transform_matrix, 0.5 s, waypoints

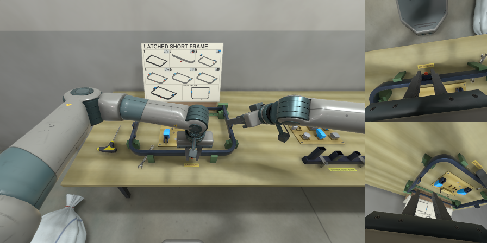R 607 -232 171, 60 29 -74, -42 91 0, 41. L 490 -44 60, 10 0 -100, 0 100 0, 31. Base. Head 0 45. Camera 136 -2 637, 70 0 -71, 0 -100 0
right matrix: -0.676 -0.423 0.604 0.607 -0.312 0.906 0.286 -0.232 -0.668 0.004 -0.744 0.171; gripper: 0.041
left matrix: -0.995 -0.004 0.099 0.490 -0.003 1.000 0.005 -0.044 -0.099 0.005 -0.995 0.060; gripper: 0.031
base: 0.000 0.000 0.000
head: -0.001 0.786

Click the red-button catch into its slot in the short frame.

right matrix: -0.676 -0.420 0.606 0.607 -0.311 0.907 0.283 -0.232 -0.668 0.003 -0.744 0.171
left matrix: -0.994 -0.005 0.105 0.499 -0.006 1.000 -0.003 -0.044 -0.105 -0.003 -0.994 0.060; gripper: 0.021
base: 0.001 0.000 0.000
